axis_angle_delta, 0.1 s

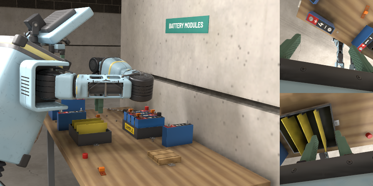R 358 -139 159, 0 0 -100, -29 -96 0, 39. L 426 385 321, 0 0 -100, 0 -100 0, 110. Base. Camera -476 -1334 495, 66 73 -17, 74 -67 3

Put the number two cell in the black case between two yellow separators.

right position: 4.3 -4.2 -0.1; rotation: -0.16 -0.08 0.98 0.4; gripper: 5.5
left position: 0.0 -0.1 0.0
base: 0.0 0.0 0.0
